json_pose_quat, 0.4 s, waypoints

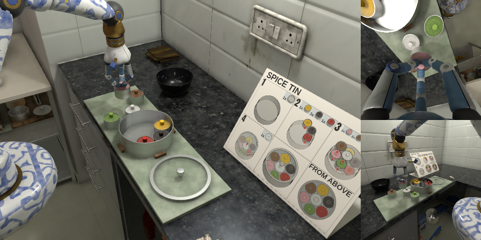R 532 189 153, 1 0 -100, -49 87 -1, 8, tips 0 -11 146, 10 6 146, -12 7 146. Base. Camera 179 -788 766, 42 68 -61, 85 -52 0
{"arm": {"position": [0.532, 0.189, 0.153], "rotation": [0.005, -0.256, 0.967, -0.002], "gripper": 0.008, "thumb": [0.000, -0.011, 0.146], "index": [0.010, 0.006, 0.146], "middle": [-0.012, 0.007, 0.146]}, "base": [0.000, 0.000, 0.000]}

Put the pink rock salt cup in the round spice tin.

{"arm": {"position": [0.514, 0.090, 0.152], "rotation": [0.002, -0.256, 0.967, -0.002], "gripper": 0.000, "thumb": [0.000, 0.004, 0.137], "index": [-0.009, -0.006, 0.132], "middle": [0.008, -0.004, 0.133]}}
